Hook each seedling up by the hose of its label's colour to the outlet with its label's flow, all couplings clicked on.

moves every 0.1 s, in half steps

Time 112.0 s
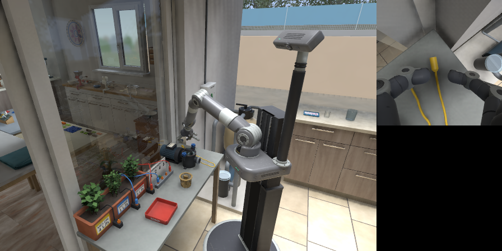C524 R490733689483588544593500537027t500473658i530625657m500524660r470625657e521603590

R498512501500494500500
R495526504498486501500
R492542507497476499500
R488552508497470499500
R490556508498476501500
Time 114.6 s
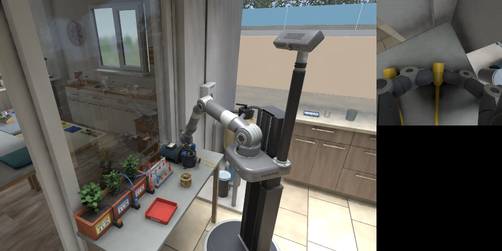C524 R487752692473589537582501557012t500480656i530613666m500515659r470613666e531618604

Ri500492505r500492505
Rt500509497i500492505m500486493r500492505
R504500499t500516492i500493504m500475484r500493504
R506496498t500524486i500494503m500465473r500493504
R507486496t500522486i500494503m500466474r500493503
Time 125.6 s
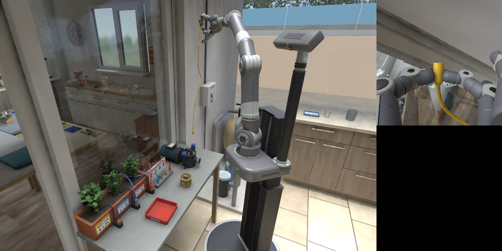C524 R524497671431513571540589523010t500482657i530594676m500515660r470594677e582544541

hold
hold
hold
hold
hold
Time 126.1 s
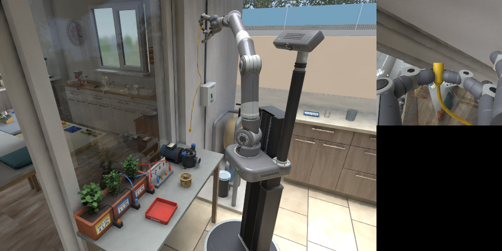C524 R524497671431513571540589523010t500482657i530594676m500515660r470594677e582544541

hold
hold
hold
hold
hold
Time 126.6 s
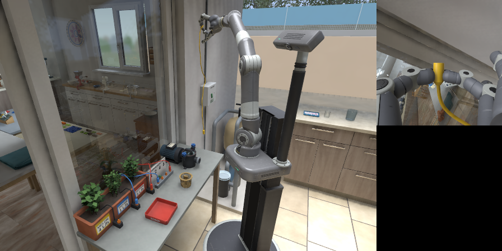C524 R524497671431513571540589523010t500482657i530594676m500515660r470594677e582544541

hold
hold
hold
hold
hold
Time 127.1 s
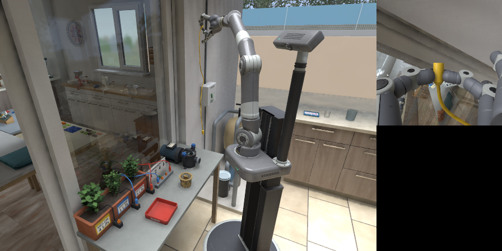C524 R524497671431513571540589523010t500482657i530594676m500515660r470594677e582544541

hold
hold
hold
hold
hold
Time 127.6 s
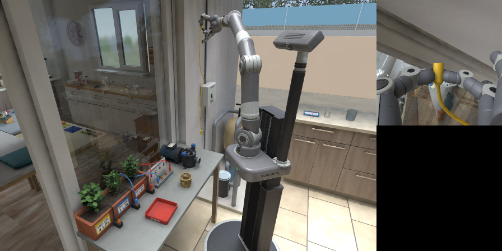C524 R524497671431513571540589523010t500482657i530594676m500515660r470594677e582544541

hold
hold
hold
hold
hold
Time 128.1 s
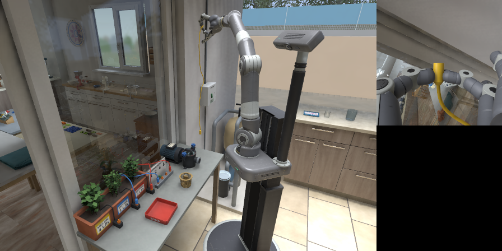C524 R524497671431513571540589523010t500482657i530594676m500515660r470594677e582544541

hold
hold
hold
hold
hold
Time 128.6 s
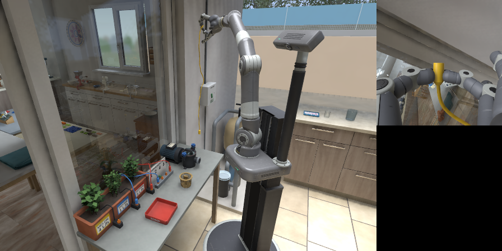C524 R524497671431513571540589523010t500482657i530594676m500515660r470594677e582544541

hold
hold
hold
hold
hold
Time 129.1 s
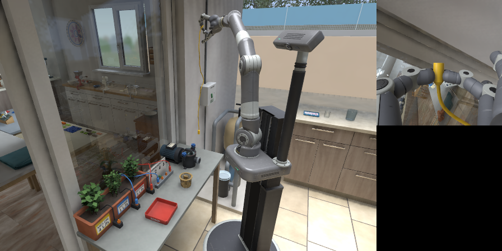C524 R524497671431513571540589523010t500482657i530594676m500515660r470594677e582544541

hold
hold
hold
hold
hold
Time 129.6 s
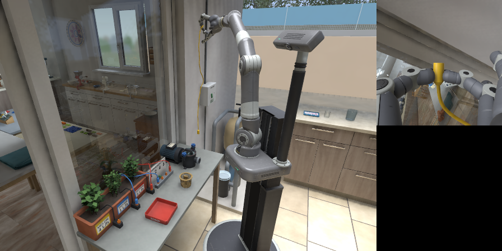C524 R524497671431513571540589523010t500482657i530594676m500515660r470594677e582544541

hold
hold
hold
hold
hold
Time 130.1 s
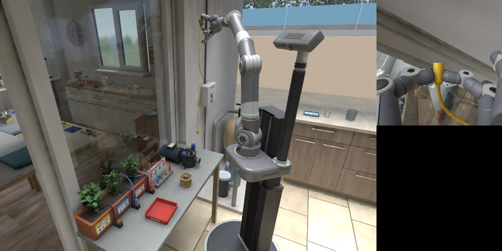C524 R524497671431513571540589523010t500482657i530594676m500515660r470594677e582544541

hold
hold
hold
hold
hold
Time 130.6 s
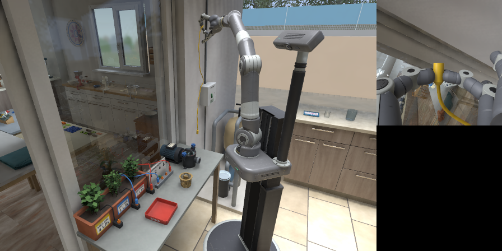C524 R524497671431513571540589523010t500482657i530594676m500515660r470594677e582544541

hold
hold
hold
hold
hold
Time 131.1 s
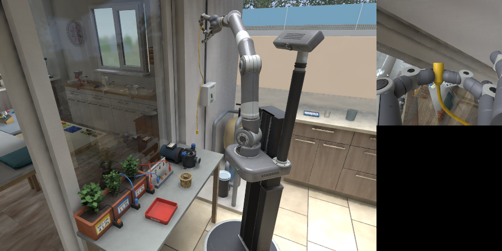C524 R524497671431513571540589523010t500482657i530594676m500515660r470594677e582544541

hold
R498500494
R496500487497498499500
R492500471494492496500
R485500461494488494500
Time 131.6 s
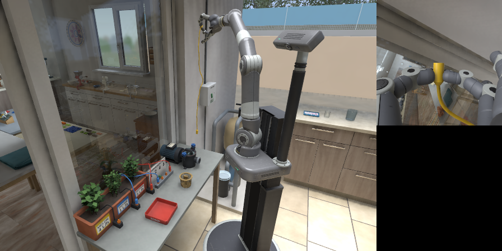C524 R523497666428516568541588522010t500482657i530594676m500515660r470594677e583544540

R472502448493486492500
R459502434490484491500
R451502417490480489500
R445502407489474487500
R440502396489472487500
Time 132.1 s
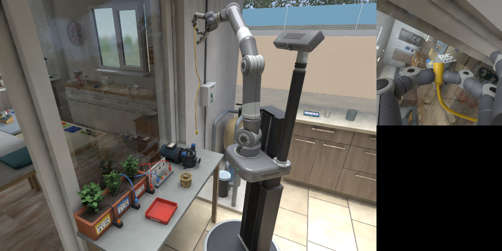C524 R510497645419529552546586523010t500482657i530594676m500515660r470594677e584543538

R433504388489470485500
R429502378489470485500
R431504376489470485500
R430506374489468485500
R430508374487468486500
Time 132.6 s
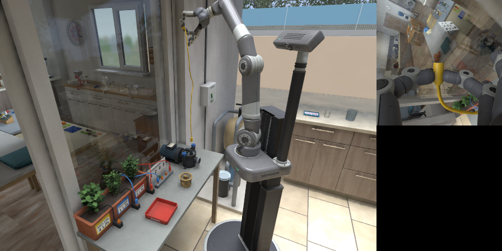C524 R491499611414544525550582528010t500482657i530594676m500515660r470594677e582543537

R431510376487470486500
R431514378487472486500
R438520384487474486500
R443528393486474484500
R447538404485478482500
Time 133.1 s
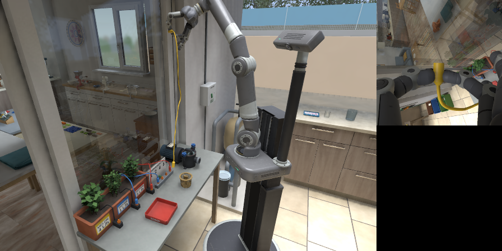C524 R475504579418558499555578530010t500482657i530594676m500515660r470594677e573544539

R451552417485482480500
R464564430485486475500t500523486m500462468
R477576444484490472500
R482590460485496467500
R486602471486500465500
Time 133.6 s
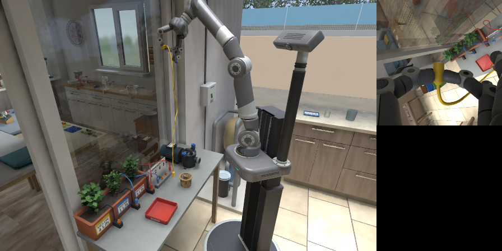C524 R467525563436576484572565525010t500482657i530594676m500515660r470594677e568545537

R491614480487502462500
R496622487488506460500
R497624491488510460500
R498624488489512461500
R496618482490514465500
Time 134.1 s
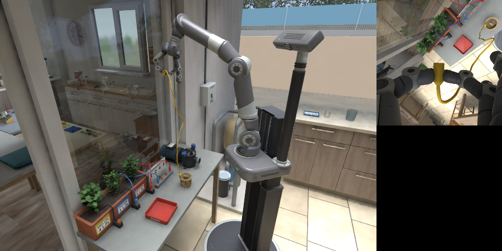C524 R466560558465591479592537512010t500482657i530594676m500515660r470594677e567545535

R494608477490516470500
R487600468489520474500
R478592461489522479500
R468580454489524485500
R459570448489524491500
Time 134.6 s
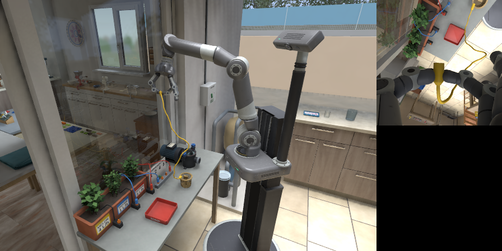C524 R460586548479594474598518489010t500482657i530594676m500515660r470594677e565545533

R453564442488526496500
R445558438489530498500e489502498
R440554434489530499500
R438554434489530504500
R440556429487530504500
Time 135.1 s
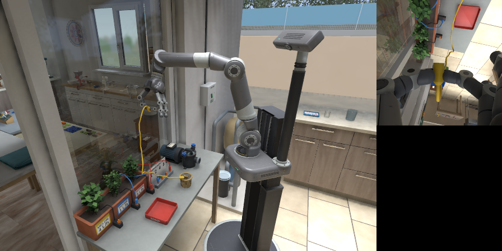C524 R444602530473591470591514461010t500482657i530594676m500515660r470594677e560546531

R450552433487530504500
R471530459493518504500
R492508488497506503500
R501496502
Rt500520488i500498501m500465472r500498500
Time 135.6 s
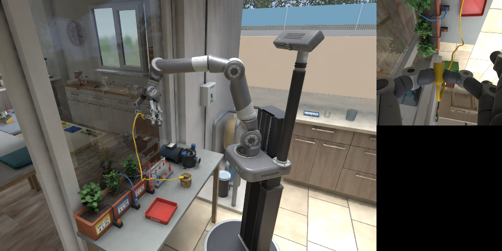C524 R439608522468589469586513450010t500482657i530594676m500515660r470594677e559547529

Rt500517491i500493503m500469477r500495502
Rt500514493i500492503m500473481r500493503
Rt500511495m500478485
Rt500510495i500501500m500479486r500499500
Rt500510495i500505498r500504498
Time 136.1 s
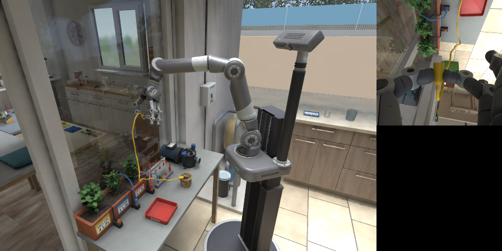C524 R439608522468589469586513450010t500481658i530588679m500514660r470588679e559547529

hold
Ri500504498r500505498
hold
hold
hold
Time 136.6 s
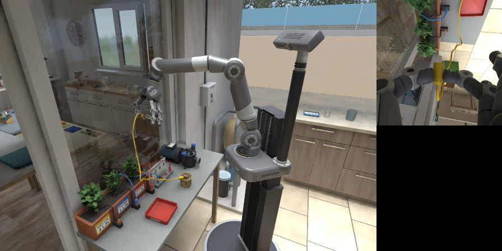C524 R439608522468589469586513450010t500481658i530593677m500514660r470593677e559547529

hold
hold
hold
hold
hold
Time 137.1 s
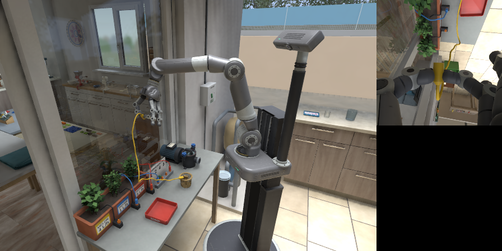C524 R439608522468589469586513450010t500481658i530593677m500514660r470593677e559547529

hold
R503500495
R506504487501502502500
R510508473
R513510462501504502500
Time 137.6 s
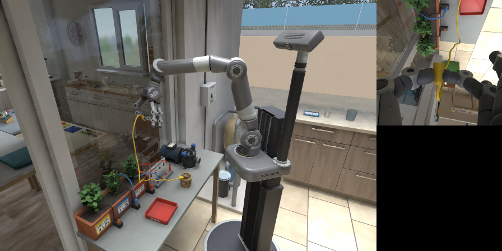C524 R441609518467589469585514449010t500481658i530593677m500514660r470593677e561546528

R517514450500506500500
R521516442501508502500
R525518437499508503500
R526518432499506503500t500512494i500502500m500478485r500501499
R524520433501506502500t500515492m500474482
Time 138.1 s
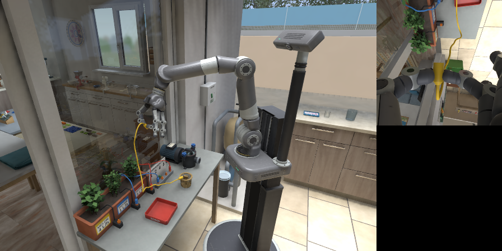C524 R447614501463588472581516443010t500481658i530595676m500514660r470594676e570544526

R524522435501508502500t500512494i500499500m500479486r500499500
R526520434499508503500t500511495i500499500m500480487
R526518432499506503500t500512494m500478485r500501500
R523518435499506503500t500515492m500474482
R520518440499506503500r500500501
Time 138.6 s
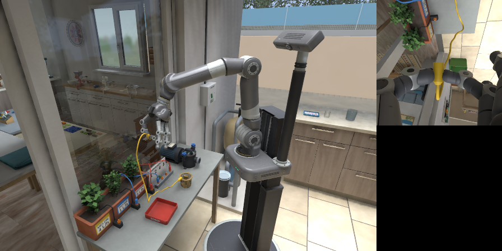C524 R453620483459587474576517438010t500481658i530594677m500514660r470595676e576543525

R520516447500506500500t500512494i500499500m500478486r500498501
R518514458500504500500t500511495m500480487r500499500
R510508473i500501500
R506504485498502501500
R502502493
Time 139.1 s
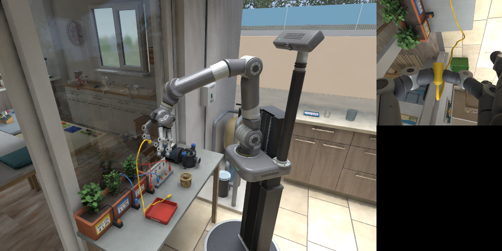C524 R456623475458587475574517435010t500481658i530595677m500514660r470593676e577543524

hold
hold
hold
hold
hold
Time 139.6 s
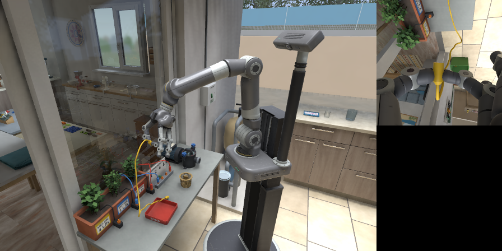C524 R456623475458587475574517435010t500481658i530595677m500514660r470594676e577543524

hold
hold
hold
hold
hold
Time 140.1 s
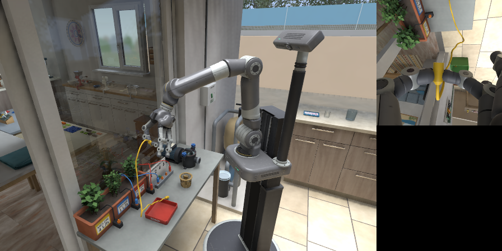C524 R456623475458587475574517435010t500481658i530595677m500514660r470594676e577543524

hold
hold
hold
hold
R496508499501502502500
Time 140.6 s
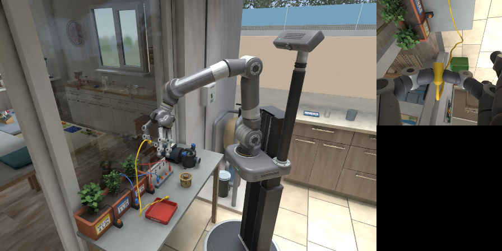C524 R456623475458587475574517435010t500481658i530595677m500514660r470594676e577543524

R492514501501506502500
R492514501499506503500
R494512500499504503500
R496510499
R496508499501504502500
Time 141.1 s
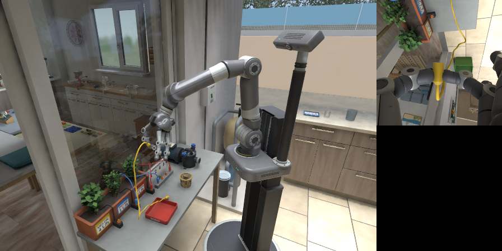C524 R454626474455586477571518432010t500481658i530595677m500514660r470594676e575543524

R494508500
R494508500499504503500
R494510502
R496510499498502501500
R496510499498504501500
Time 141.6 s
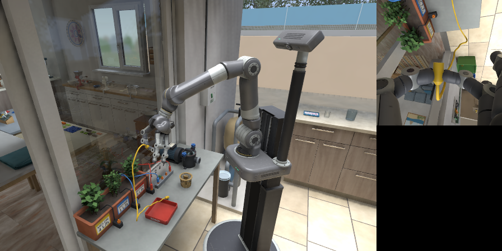C524 R452629474453586477568518429010t500481658i530595677m500514660r470594676e574543523

R494510500e498502488
R494508500501504502500e499502485
R491512499499506503500e498500482
R487522500499508504500e495502474
R483530499499510504500e492504471
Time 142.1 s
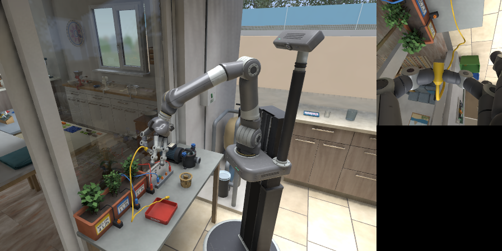C524 R451633474451585479565519426010t500481658i530595677m500514660r470594676e573544520

R479534501498512507500e492504469
R481532500498512507500e490504472
R485528501499512504500t500514492m500477485r500501500e490506476
R485528501499510504500i500499500r500500501e490506476
R472550499494516508500t500512494m500481488e481512449
